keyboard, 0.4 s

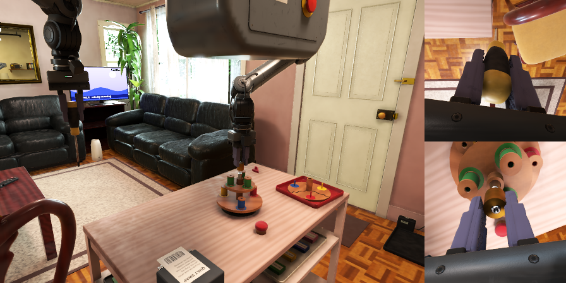R 110 339 935, 0 100 0, 92 0 40, 25. L -384 127 715, -1 100 0, -85 -1 -53, 27. Base. Camera 1330, 0 27 96, 100 -1 0

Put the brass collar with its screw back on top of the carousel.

R> f8 w1 x10 L> x9
